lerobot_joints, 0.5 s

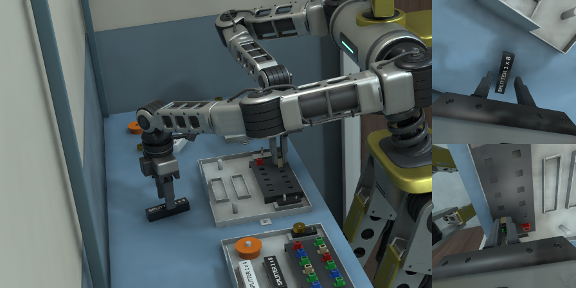R joints 80 35 -103 135 -109 83 12, 260 -96 45, 0 0 -100, 100 0 0, 12. L joints 84 -1 -101 47 -87 78 -119, 550 3 44, 0 0 -100, -23 97 0, 46. Torso joints 439. Base. Camera 579 1427 897, -10 -88 -46, -98 16 -10
{"right_j1.pos": 80.1, "right_j2.pos": 35.3, "right_j3.pos": -102.6, "right_j4.pos": 135.0, "right_j5.pos": -108.8, "right_j6.pos": 83.2, "right_j7.pos": 11.8, "right_grip.pos": 11, "left_j1.pos": 84.3, "left_j2.pos": -0.6, "left_j3.pos": -100.7, "left_j4.pos": 46.9, "left_j5.pos": -86.8, "left_j6.pos": 78.2, "left_j7.pos": -118.7, "left_grip.pos": 42, "t1.pos": 439.1, "forward.pos": 0.0, "left.pos": 0.0, "turn_left.pos": 0.0}

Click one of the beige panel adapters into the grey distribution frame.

{"right_j1.pos": 77.8, "right_j2.pos": 35.1, "right_j3.pos": -104.6, "right_j4.pos": 133.2, "right_j5.pos": -112.2, "right_j6.pos": 81.6, "right_j7.pos": 11.0, "right_grip.pos": 7, "left_j1.pos": 84.2, "left_j2.pos": -0.9, "left_j3.pos": -100.6, "left_j4.pos": 46.2, "left_j5.pos": -86.7, "left_j6.pos": 78.3, "left_j7.pos": -119.1, "left_grip.pos": 42, "t1.pos": 438.7, "forward.pos": -0.1, "left.pos": 0.0, "turn_left.pos": 0.0}
